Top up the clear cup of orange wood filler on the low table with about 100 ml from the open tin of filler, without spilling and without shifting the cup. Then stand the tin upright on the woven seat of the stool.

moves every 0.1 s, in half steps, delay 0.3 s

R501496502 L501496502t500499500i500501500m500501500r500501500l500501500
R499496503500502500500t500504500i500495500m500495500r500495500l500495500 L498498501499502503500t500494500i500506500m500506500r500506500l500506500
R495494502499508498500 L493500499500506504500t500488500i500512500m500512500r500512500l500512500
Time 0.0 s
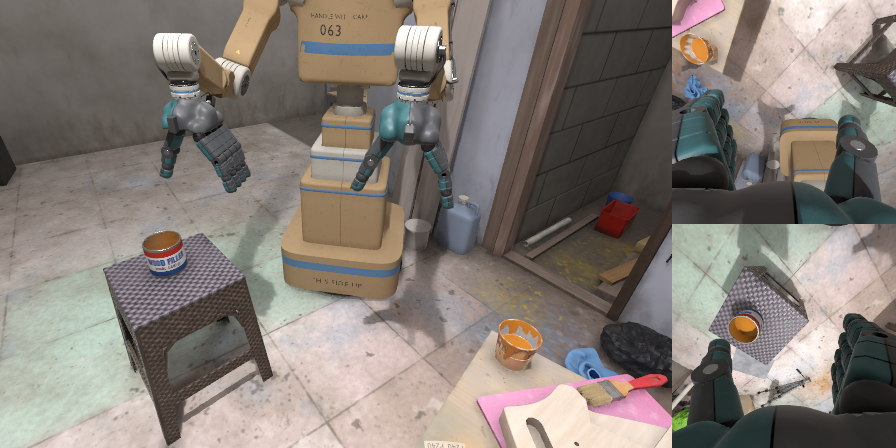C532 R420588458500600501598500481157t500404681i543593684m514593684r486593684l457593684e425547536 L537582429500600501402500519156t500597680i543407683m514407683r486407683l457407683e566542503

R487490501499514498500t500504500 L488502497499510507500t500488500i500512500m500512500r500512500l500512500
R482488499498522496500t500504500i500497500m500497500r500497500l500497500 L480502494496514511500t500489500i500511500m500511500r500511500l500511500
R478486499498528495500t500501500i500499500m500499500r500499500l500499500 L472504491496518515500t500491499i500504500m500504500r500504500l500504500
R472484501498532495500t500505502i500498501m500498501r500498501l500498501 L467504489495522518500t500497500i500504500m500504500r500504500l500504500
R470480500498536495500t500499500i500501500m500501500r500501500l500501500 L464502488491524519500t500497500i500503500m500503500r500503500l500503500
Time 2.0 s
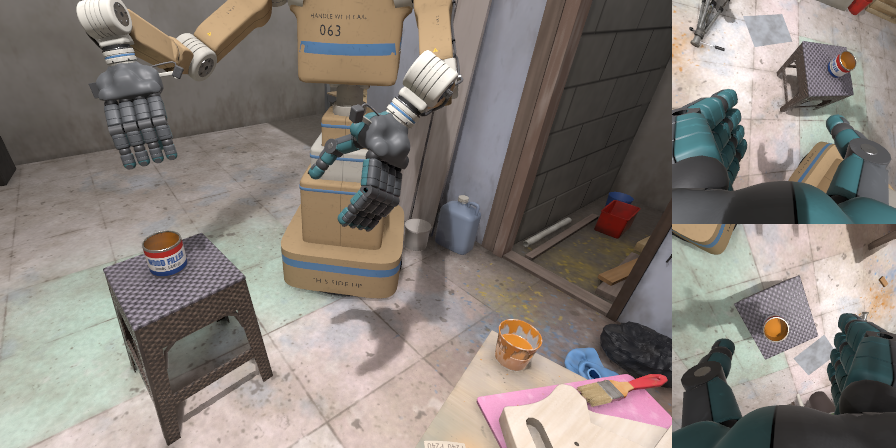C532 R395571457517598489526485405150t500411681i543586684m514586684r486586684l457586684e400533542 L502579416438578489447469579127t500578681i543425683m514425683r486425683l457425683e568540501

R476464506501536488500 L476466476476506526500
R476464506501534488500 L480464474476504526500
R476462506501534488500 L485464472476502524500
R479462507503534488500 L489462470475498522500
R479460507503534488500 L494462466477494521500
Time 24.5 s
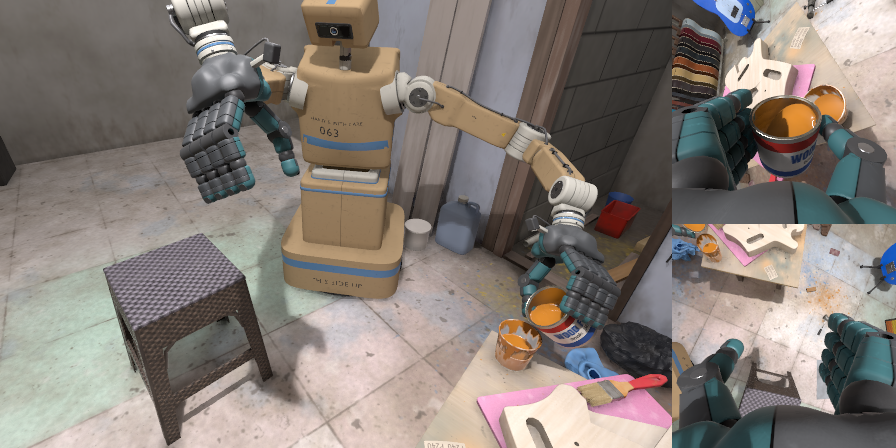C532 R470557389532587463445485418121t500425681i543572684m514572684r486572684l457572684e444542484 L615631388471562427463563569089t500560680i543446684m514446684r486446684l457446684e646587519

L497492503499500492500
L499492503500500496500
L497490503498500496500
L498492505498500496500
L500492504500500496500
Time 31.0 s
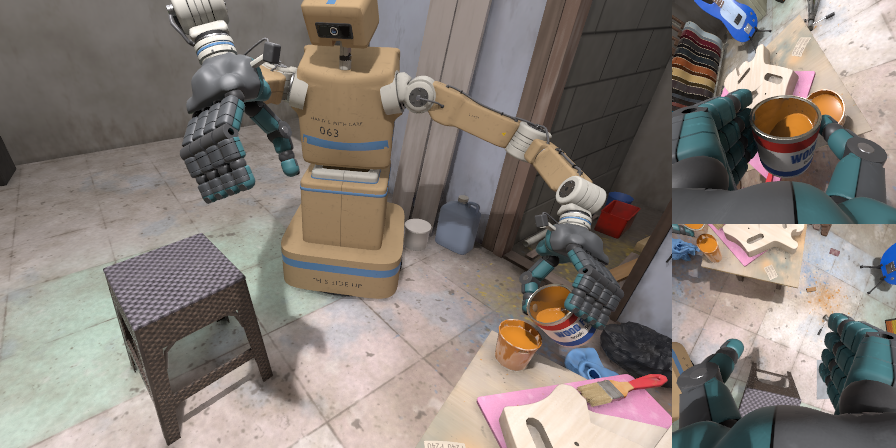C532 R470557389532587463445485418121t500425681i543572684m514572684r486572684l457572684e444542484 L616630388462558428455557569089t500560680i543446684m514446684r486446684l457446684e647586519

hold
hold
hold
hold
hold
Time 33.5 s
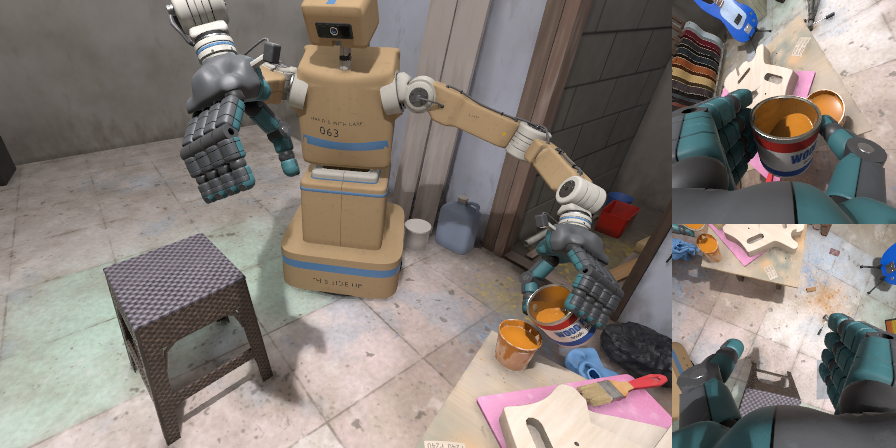C532 R470557389532587463445485418121t500425681i543572684m514572684r486572684l457572684e444542484 L616630388462558428455557569089t500560680i543446684m514446684r486446684l457446684e647586519

hold
hold
hold
hold
hold
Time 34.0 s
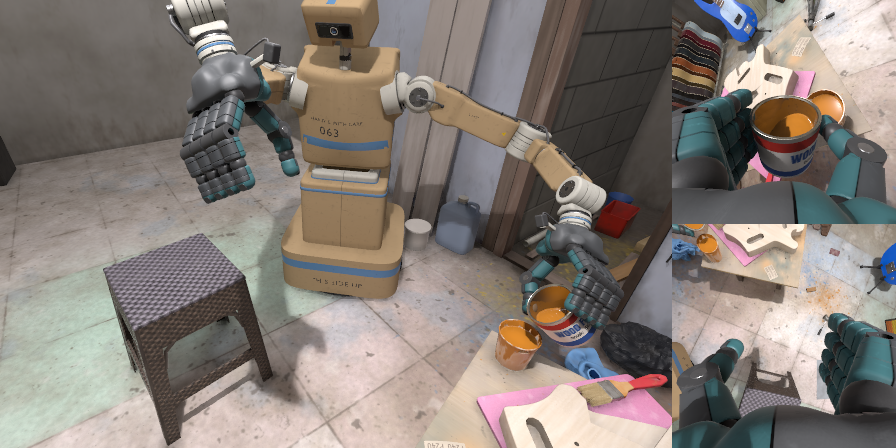C532 R470557389532587463445485418121t500425681i543572684m514572684r486572684l457572684e444542484 L616630388462558428455557569089t500560680i543446684m514446684r486446684l457446684e647586519

hold
hold
hold
hold
hold
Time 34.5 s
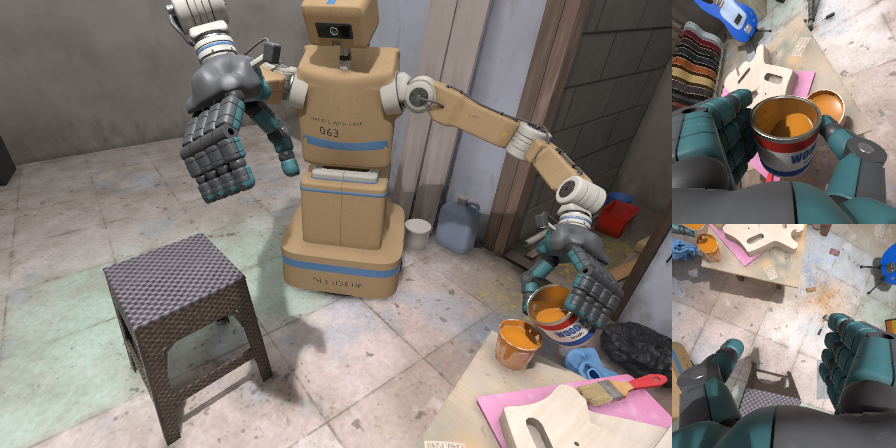C532 R470557389532587463445485418121t500425681i543572684m514572684r486572684l457572684e444542484 L616630388462558428455557569089t500560680i543446684m514446684r486446684l457446684e647586519

hold
hold
hold
hold
hold
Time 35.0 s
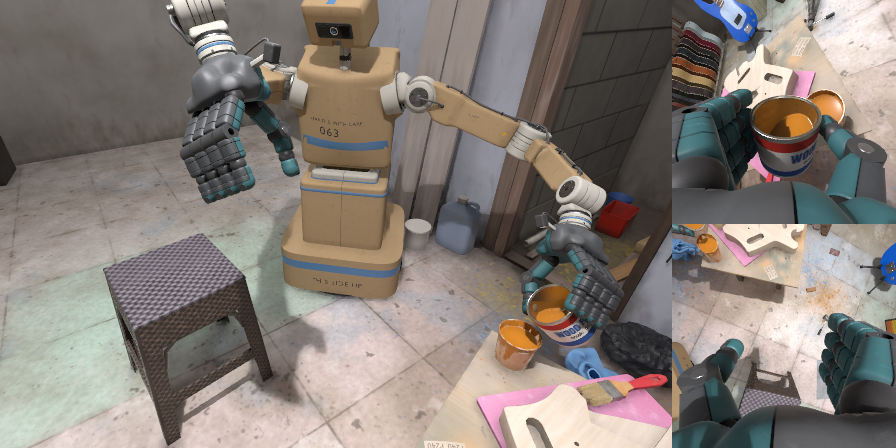C532 R470557389532587463445485418121t500425681i543572684m514572684r486572684l457572684e444542484 L616630388462558428455557569089t500560680i543446684m514446684r486446684l457446684e647586519

hold
hold
hold
hold
hold
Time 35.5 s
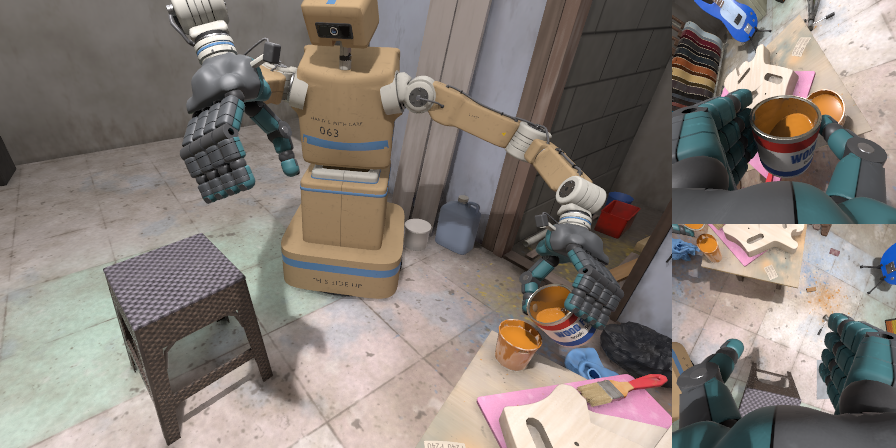C532 R470557389532587463445485418121t500425681i543572684m514572684r486572684l457572684e444542484 L616630388462558428455557569089t500560680i543446684m514446684r486446684l457446684e647586519

hold
hold
hold
hold
hold
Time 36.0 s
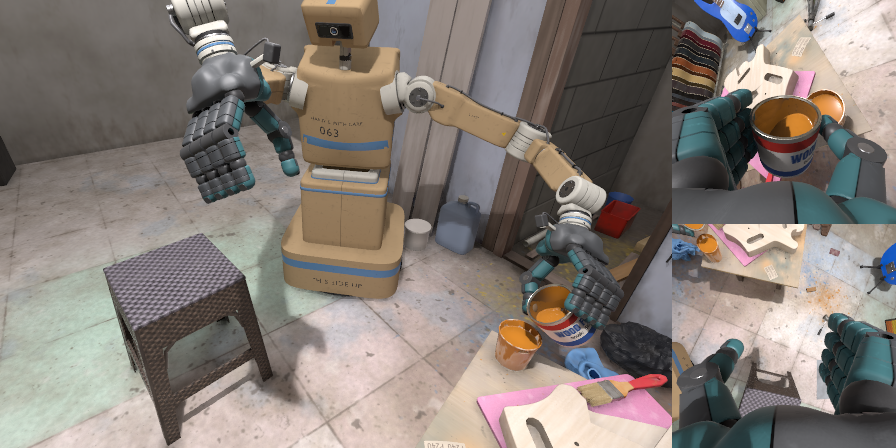C532 R470557389532587463445485418121t500425681i543572684m514572684r486572684l457572684e444542484 L616630388462558428455557569089t500560680i543446684m514446684r486446684l457446684e647586519

hold
hold
hold
hold
hold
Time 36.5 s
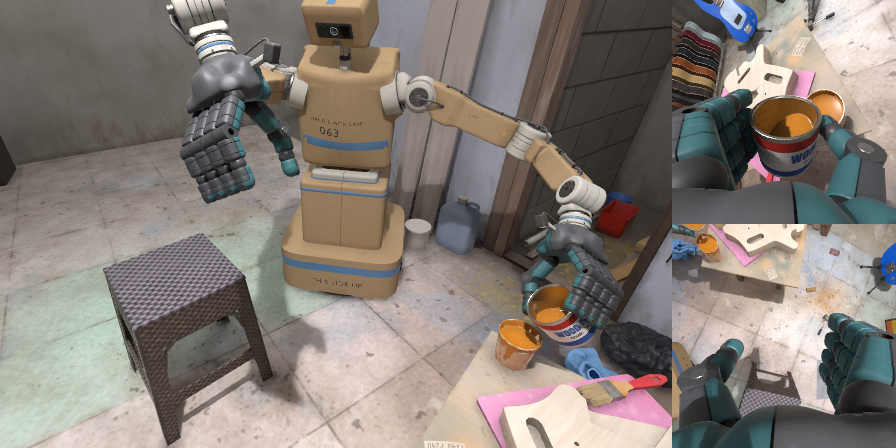C532 R470557389532587463445485418121t500425681i543572684m514572684r486572684l457572684e444542484 L616630388462558428455557569089t500560680i543446684m514446684r486446684l457446684e647586519

hold
hold
hold
hold
hold
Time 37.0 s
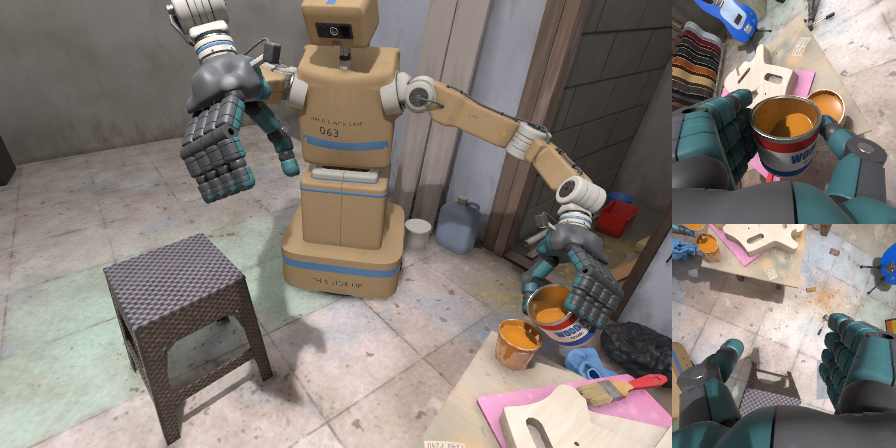C532 R470557389532587463445485418121t500425681i543572684m514572684r486572684l457572684e444542484 L616630388462558428455557569089t500560680i543446684m514446684r486446684l457446684e647586519

hold
hold
hold
hold
hold
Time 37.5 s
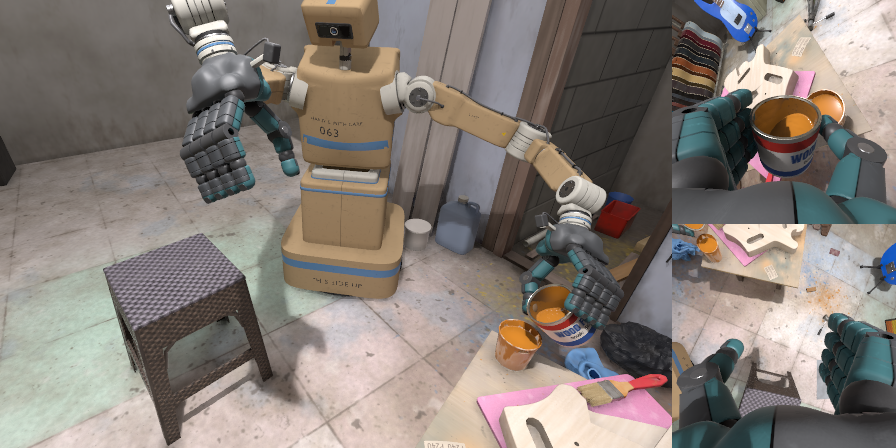C532 R470557389532587463445485418121t500425681i543572684m514572684r486572684l457572684e444542484 L616630388462558428455557569089t500560680i543446684m514446684r486446684l457446684e647586519

hold
hold
hold
hold
hold
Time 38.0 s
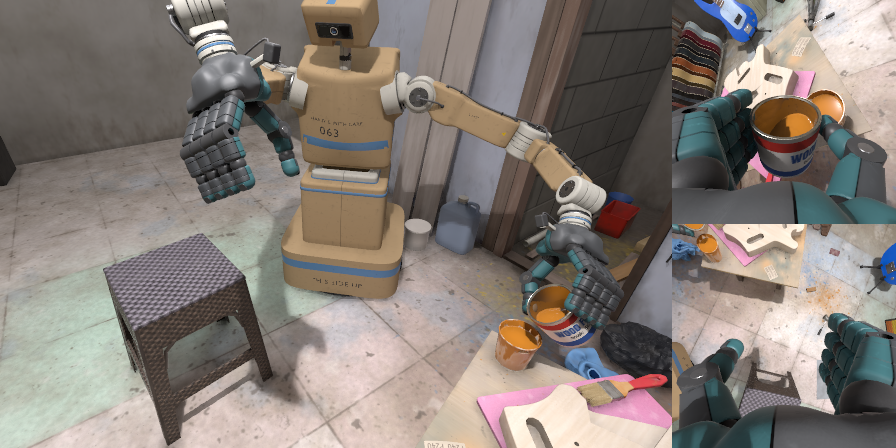C532 R470557389532587463445485418121t500425681i543572684m514572684r486572684l457572684e444542484 L616630388462558428455557569089t500560680i543446684m514446684r486446684l457446684e647586519

hold
hold
hold
hold
hold
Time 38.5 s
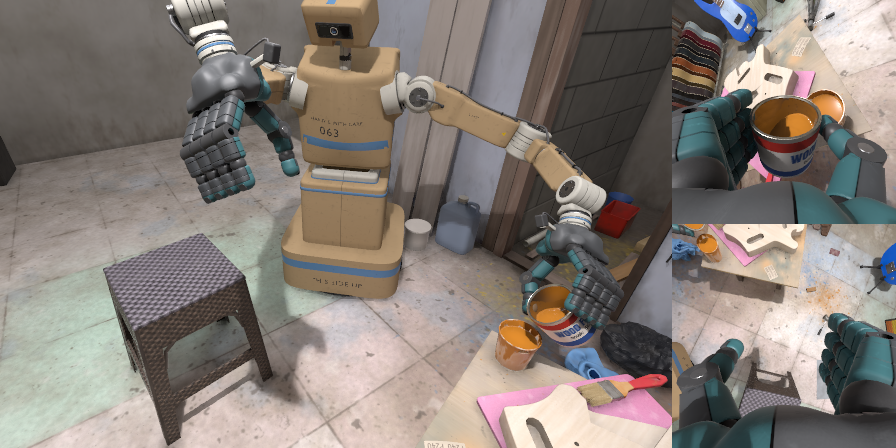C532 R470557389532587463445485418121t500425681i543572684m514572684r486572684l457572684e444542484 L616630388462558428455557569089t500560680i543446684m514446684r486446684l457446684e647586519

hold
hold
hold
hold
hold
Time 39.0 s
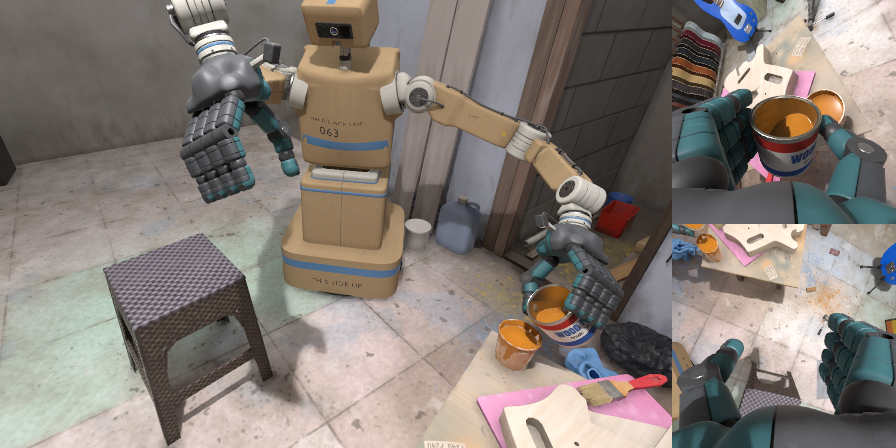C532 R470557389532587463445485418121t500425681i543572684m514572684r486572684l457572684e444542484 L616630388462558428455557569089t500560680i543446684m514446684r486446684l457446684e647586519

hold
hold
hold
hold
hold
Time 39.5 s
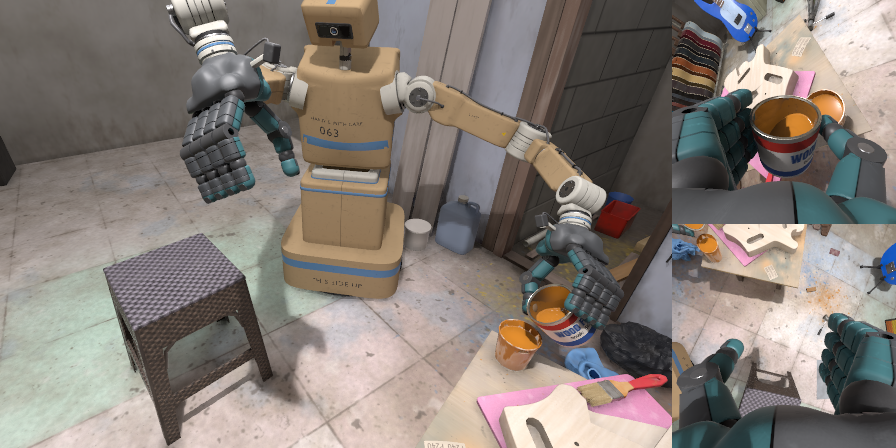C532 R470557389532587463445485418121t500425681i543572684m514572684r486572684l457572684e444542484 L616630388462558428455557569089t500560680i543446684m514446684r486446684l457446684e647586519

L502492504501498506500
L503490503500498511500
L504486505501500517500
L502482505502500523500
L494474507504502529500
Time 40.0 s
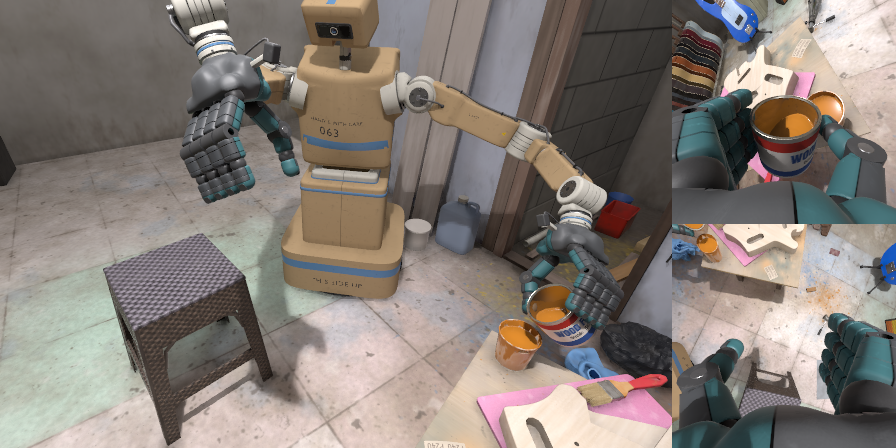C532 R470557389532587463445485418121t500425681i543572684m514572684r486572684l457572684e444542484 L616630388461558428453555569089t500560680i543446684m514446684r486446684l457446684e647586519

L480466509504504533500
L456468515506506534500
L433480521508508534500
L411490526507512532500
L402496530507514525500
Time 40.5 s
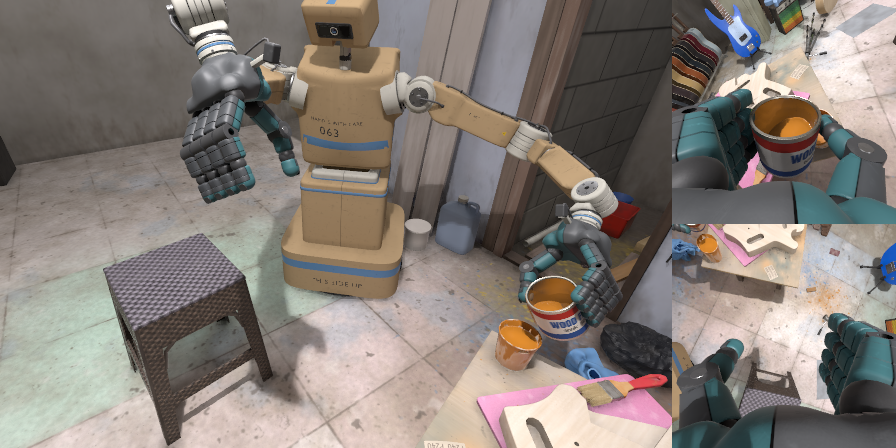C532 R470557389532587463445485418121t500425681i543572684m514572684r486572684l457572684e444542484 L614624389446548431442539572089t500560680i543446684m514446684r486446684l457446684e647585519

L398498532507514521500
L397498530505516517500
L397500530505516515500
L397498530505516515500
L399496529504516514500
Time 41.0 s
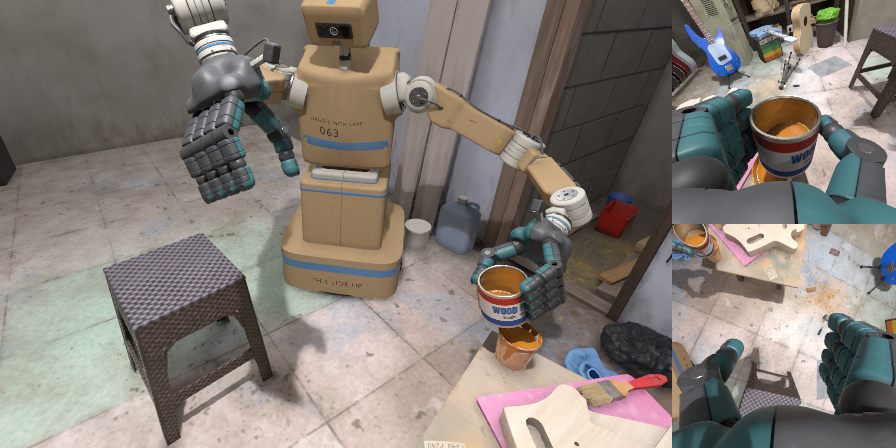C532 R470557389532587463445485418121t500425681i543572684m514572684r486572684l457572684e444542484 L588624396428537441444518581089t500560680i543446684m514446684r486446684l457446684e644593518

L399496529503516512500
L397498530502516510500
L397498530502514510500
L399498529502514510500
L397496530501516508500
